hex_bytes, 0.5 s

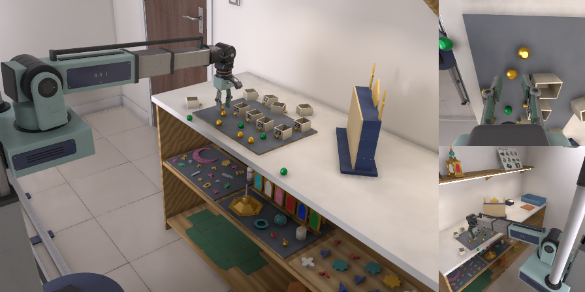R 22 745 1670, 0 100 0, 77 0 64, 38. Base. Camera 801, 0 49 87, 100 -1 0

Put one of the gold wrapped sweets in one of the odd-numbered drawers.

80180388B80080080098D800800800
